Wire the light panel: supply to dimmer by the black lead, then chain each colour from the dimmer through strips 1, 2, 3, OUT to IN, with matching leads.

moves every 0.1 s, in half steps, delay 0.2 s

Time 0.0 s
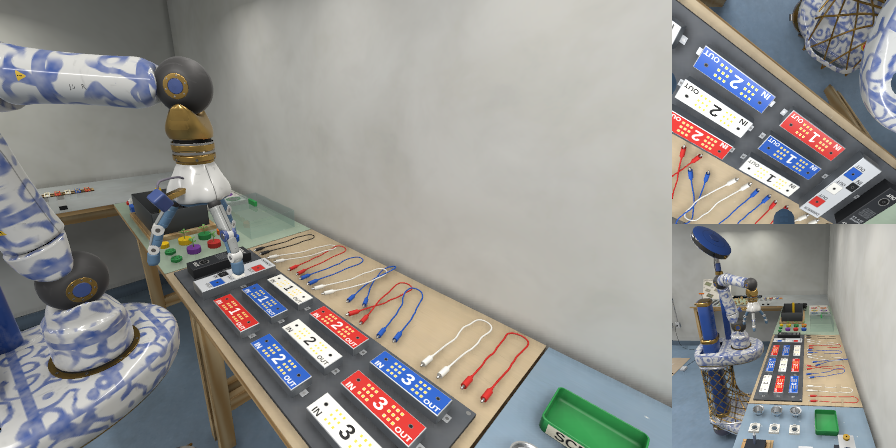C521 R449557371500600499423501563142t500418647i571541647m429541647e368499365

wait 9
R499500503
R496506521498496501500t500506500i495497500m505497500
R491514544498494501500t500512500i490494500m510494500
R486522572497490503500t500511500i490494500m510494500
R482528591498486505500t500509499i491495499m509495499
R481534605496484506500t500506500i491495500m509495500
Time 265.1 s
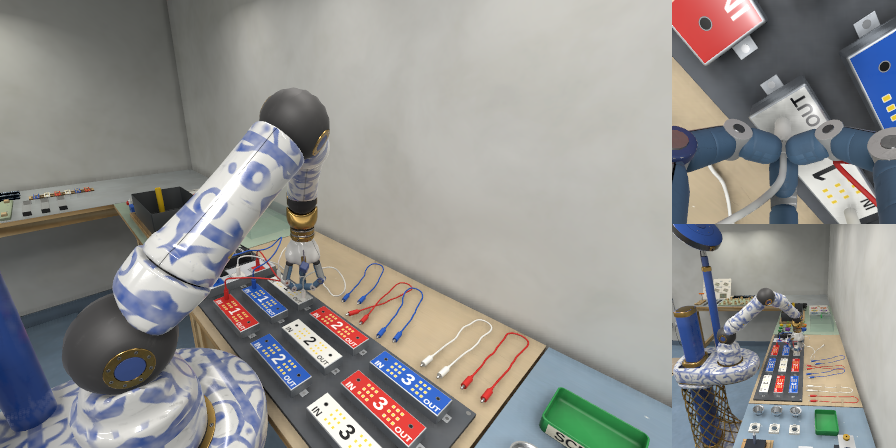C521 R482616434500600500407500536003t500489630i508506630m493504630e488506369

R499506498t500489505i512506505m488507505
R501500497t500489507i506503503m495503502
R500492500t500498502i500500501m500500501
R496478495t500503500m502499500
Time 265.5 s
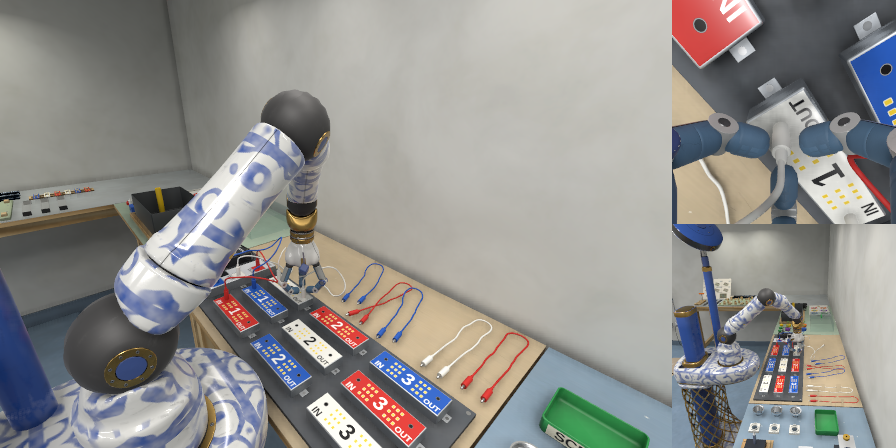C521 R482617434500600500407500536028t500477634i519511633m481511633e488507369

R492466493t500504499
R485454487
R479448483
R478442481
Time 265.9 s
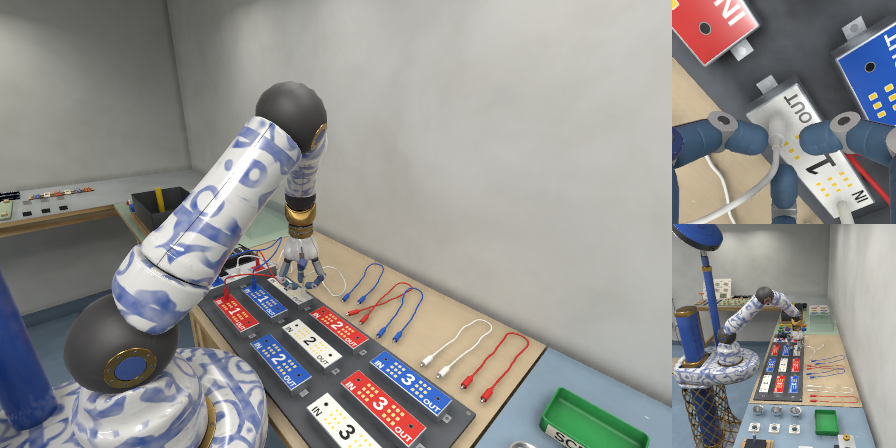C521 R480611433500600500407500536023t500481633i517510633m483510633e486503366

R478438481
R485448487
R490462493
R497480499
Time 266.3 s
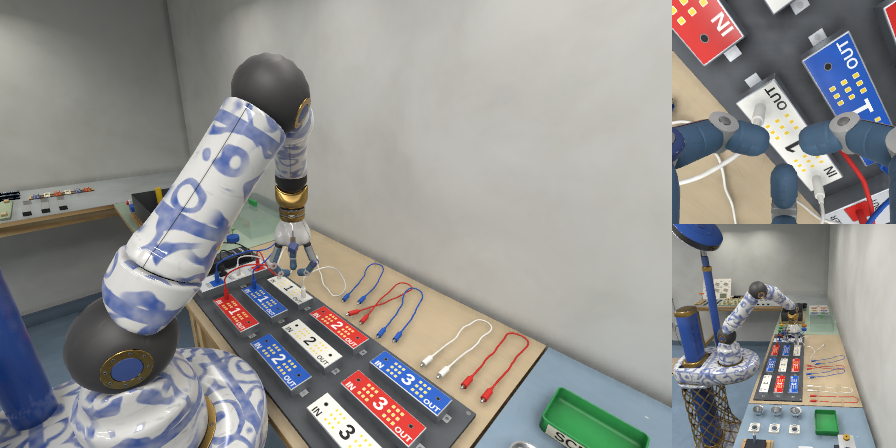C521 R476599429500600500407500536022t500481633i517510633m483510633e480495359

hold
hold
hold
hold
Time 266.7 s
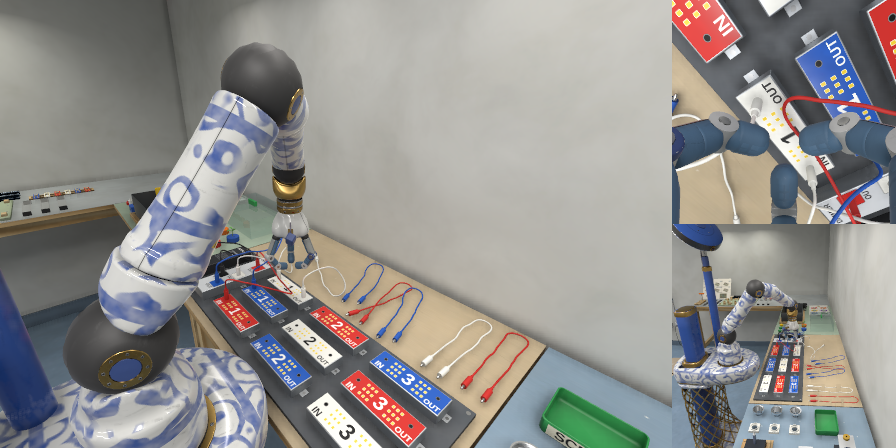C521 R476596429500600500407500536022t500481633i517510633m483510633e480494358

hold
R503498521503516501500
R506496543508534503500
R509496568511554506500
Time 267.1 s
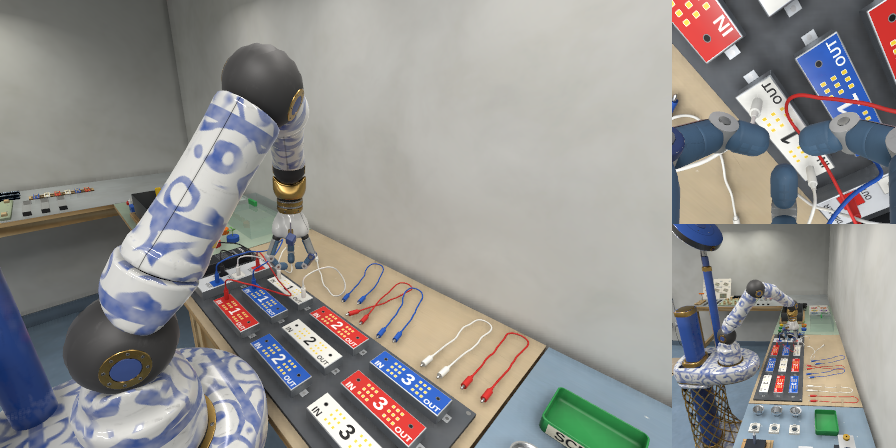C521 R476596432499600501410499543022t500481633i517510633m483510633e480495359

R512496585514568507500
R514494599515578509500
R515494605517584512500
R514494610518586516500
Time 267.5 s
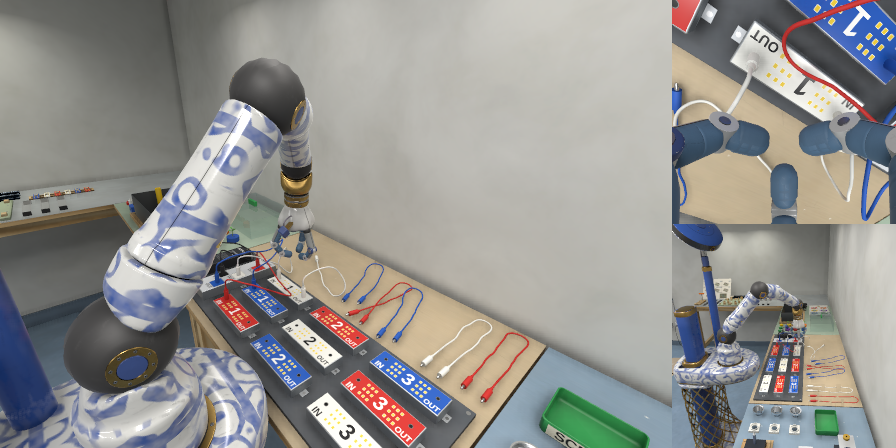C521 R479595450497599512441488580022t500481633i517510633m483510633e479499367

R515496607517586519500
R515504607517588523500
R516518604516586526500e501550552
R516538598517584528500
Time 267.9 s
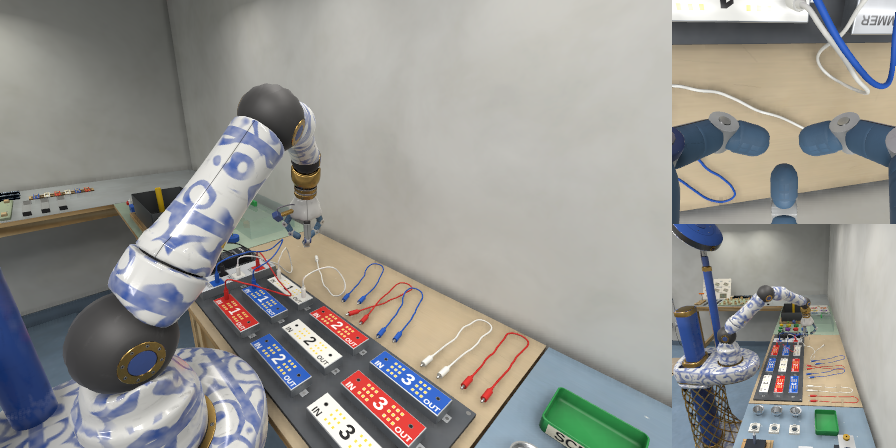C521 R481595470495597524493475597022t500481633i517510633m483510633e478507378

R518554593517584532500
R516562589516582535500
R516566585514576535500
R512576565512558527500
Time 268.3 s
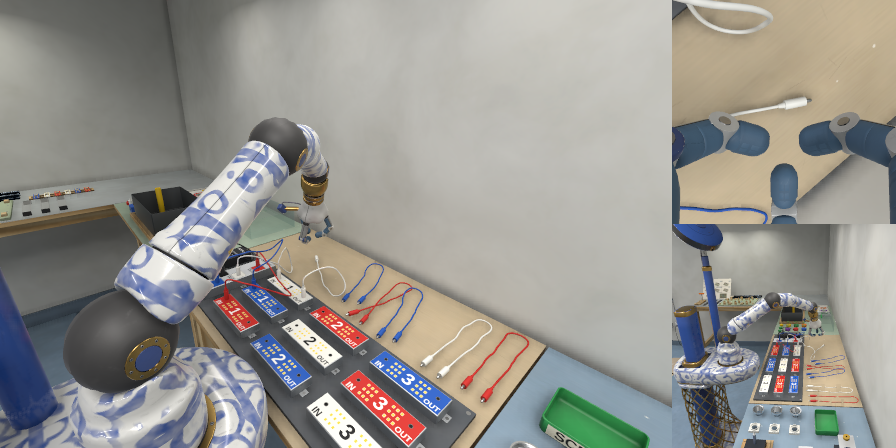C521 R485604490492592538554472579022t500481633i517510633m483510633e478521390

R507582541508538518500
R506570517506518508500
R502552505
R502526499
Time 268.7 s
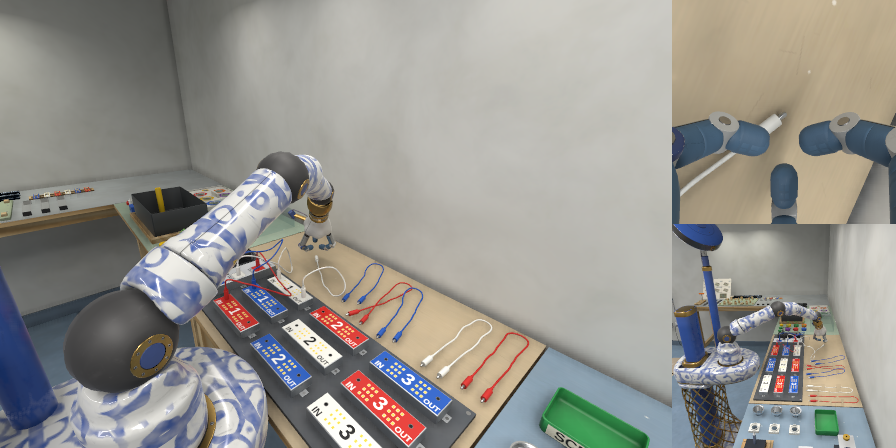C521 R486620500492589545578478558022t500481633i517510633m483510633e478534397

R499510498
hold
hold
hold
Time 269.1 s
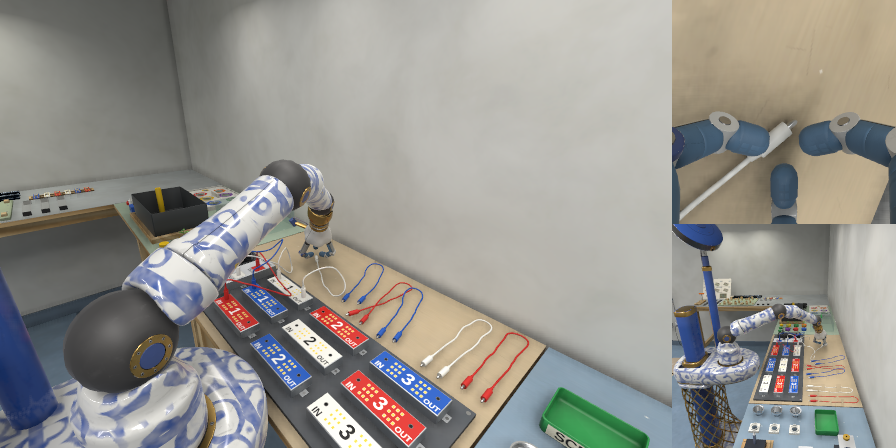C521 R486623500492588546578477558022t500481633i517510633m483510633e478536398

R499504498
R499508498499500498500
R501512497
R499512498
R501512497
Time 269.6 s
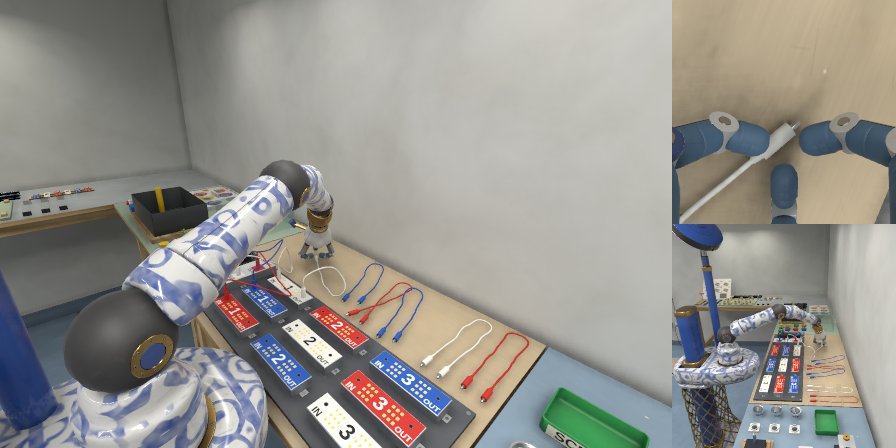C521 R486625500492588546578477558022t500481633i517510633m483510633e478536398

R500510500
R500510500
R500510500
R500510500
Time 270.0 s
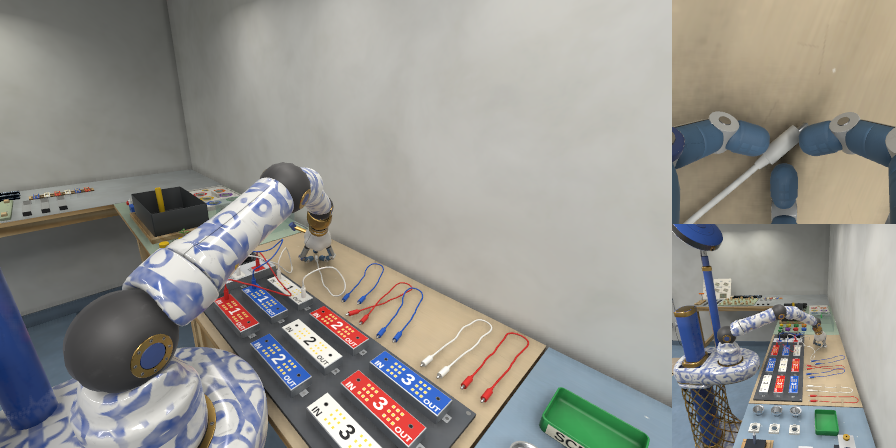C521 R486627500492589546578477558022t500481633i517510633m483510633e478538398

R500510500
R500510500
R500500500
hold
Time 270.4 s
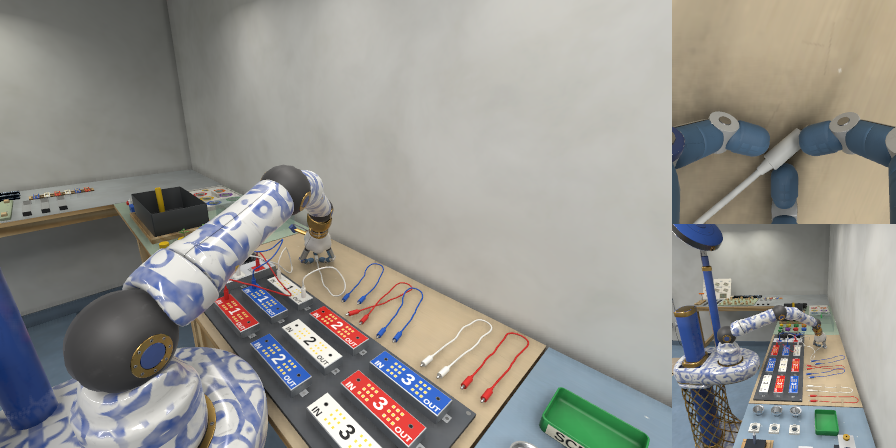C521 R486629500493588546578476558022t500482632i517510633m484510632e478539399

Rm499499501
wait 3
R499506498
R499512498
R499514498
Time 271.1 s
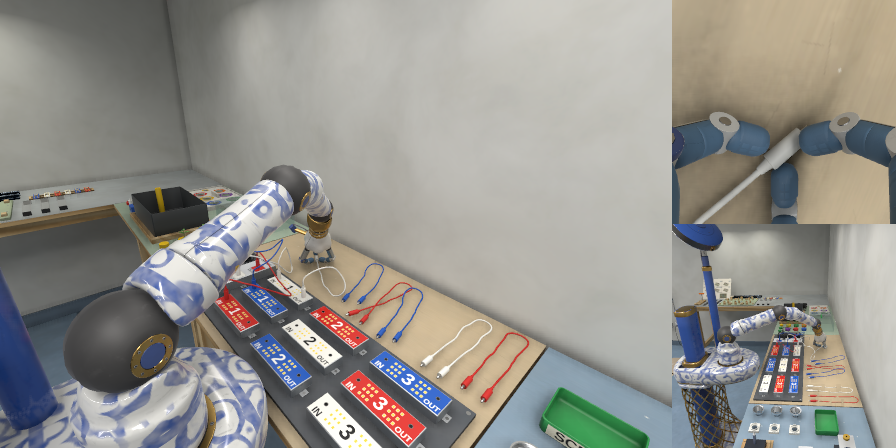C521 R486628500493589546578477558022t500481633i517510633m484510633e478538399

Rm498499501
hold
hold
Rt500504501i495497500m502497501
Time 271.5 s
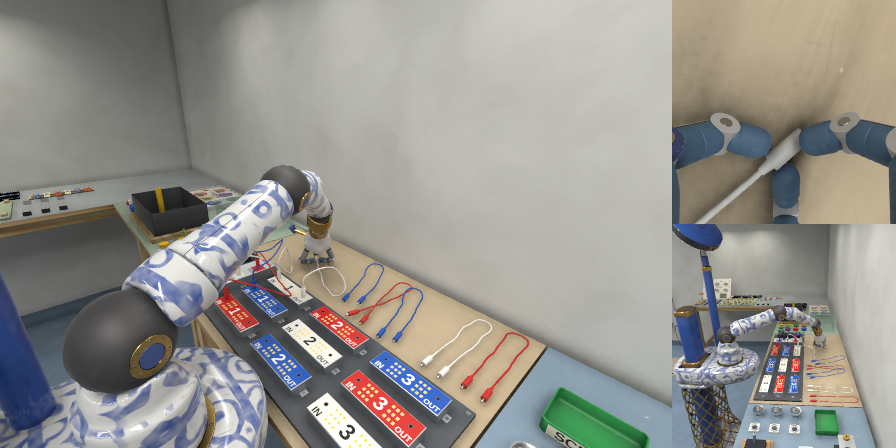C521 R486629500493588546578476558021t500482632i517510633m485510632e478539399

R500516500
R500518500m503497501
Rt500504501m498500501
Rt500503500
R497520499t500499500
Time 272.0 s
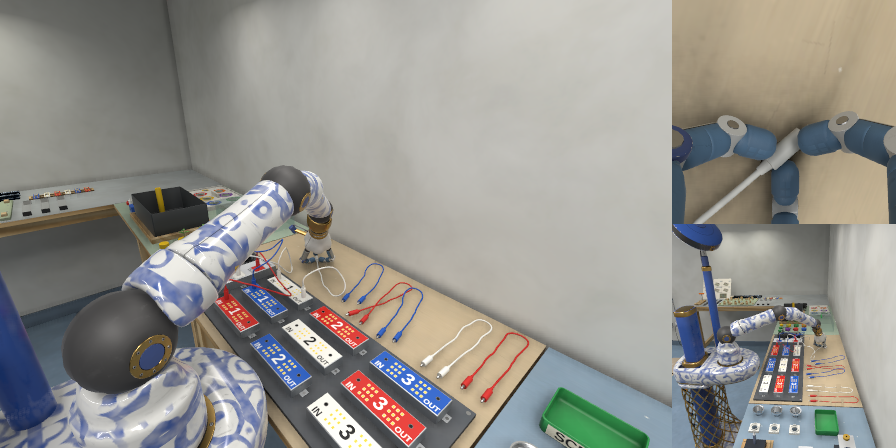C521 R486629500493588547578476557016t500486632i517509633m487508632e478539399

hold
R499520498
hold
Rt500501500i497499499m501498500
Rt500504498i494497497m504496498
R499520498t500506496i490495494m507495495
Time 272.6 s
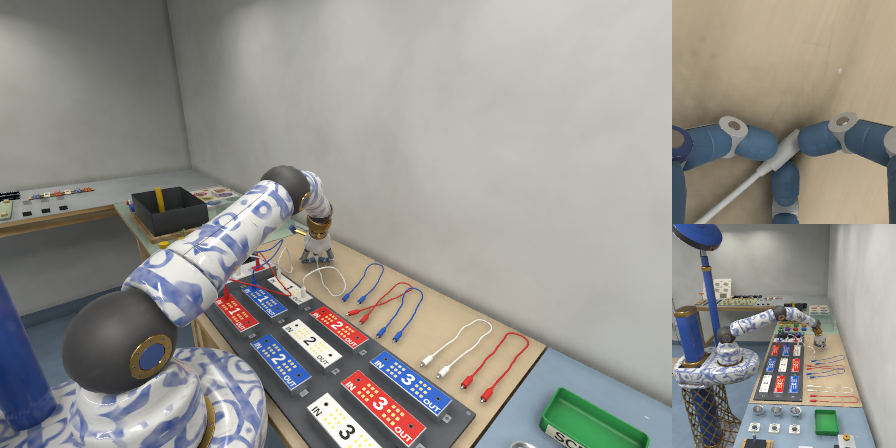C521 R486629500493588547578475557016t500487632i516509632m487509632e478539399

hold
Ri493496498m506494496
R498520501i498499502
Rt500505498i501500504m506493496
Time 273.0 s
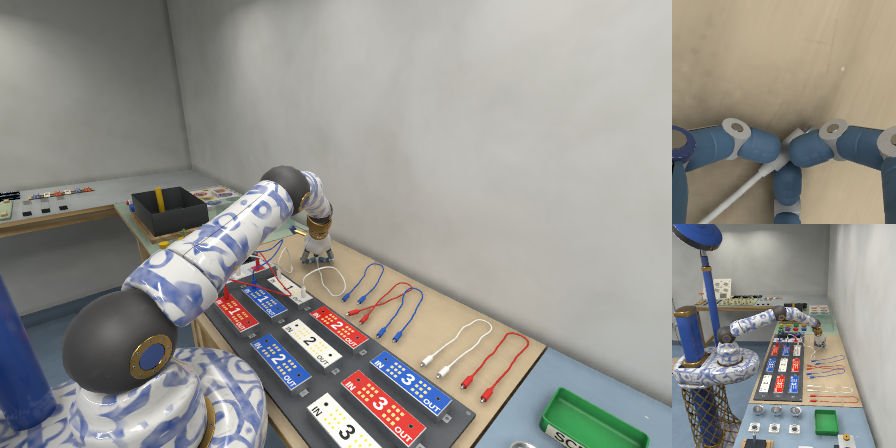C521 R486629500493588546578476557008t500489631i508505626m489509631e478539399

Ri499499502
hold
hold
R498508501
R498498501i500500502m505494496
